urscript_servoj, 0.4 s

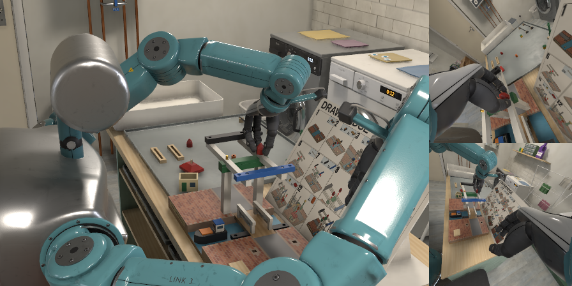R joints 123 55 -68 77 123 -96 -1, 507 -275 292, -27 27 -93, 71 71 0, 32, tips 15 23 124, 21 70 125, 4 70 125. L joints 142 2 -124 63 116 -115 144, 559 143 187, 0 0 -100, 18 -98 0, 16, tips 15 -28 124, 21 -61 126, 4 -57 126. Torso joints 180. Base. Camera 45 -857 673, 34 85 -39, 93 -37 1
servoj([2.1545, 0.9683, -1.1834, 1.3372, 2.1436, -1.6827, -0.0159]) # right
rq_move(170) # right
set_thumb([0.015, 0.023, 0.124]) # right
set_index([0.021, 0.070, 0.125]) # right
set_middle([0.004, 0.070, 0.125]) # right
servoj([2.4824, 0.0350, -2.1602, 1.1078, 2.0327, -2.0078, 2.5053]) # left
rq_move(213) # left
set_thumb([0.015, -0.028, 0.124]) # left
set_index([0.021, -0.061, 0.126]) # left
set_middle([0.004, -0.057, 0.126]) # left
set_torso([0.180])
set_base([0.000, 0.000, 0.0000])

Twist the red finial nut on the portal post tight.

servoj([2.1560, 0.9681, -1.1829, 1.3363, 2.1439, -1.6838, -0.0154]) # right
set_thumb([0.015, 0.024, 0.124]) # right
servoj([2.5862, 0.2091, -2.0867, 1.5014, 1.8127, -1.7461, 2.1496]) # left
rq_move(255) # left
set_thumb([0.016, -0.040, 0.122]) # left
set_index([0.021, -0.053, 0.123]) # left
set_middle([0.004, -0.057, 0.124]) # left
set_base([0.000, 0.000, -0.0001])
